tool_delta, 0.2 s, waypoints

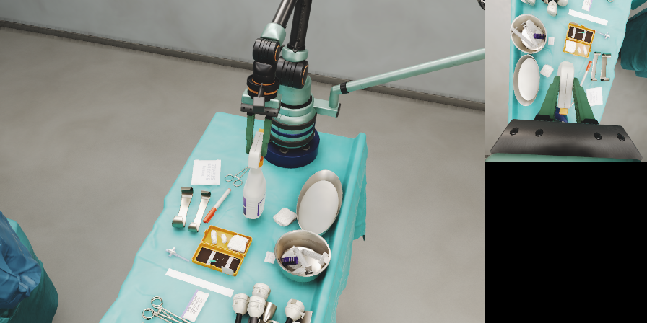R 26 742 813, -8 98 -19, -97 -3 23, 24. Camera 984, -1 69 72, 100 1 0

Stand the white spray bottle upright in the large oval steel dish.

R493468471503501487477
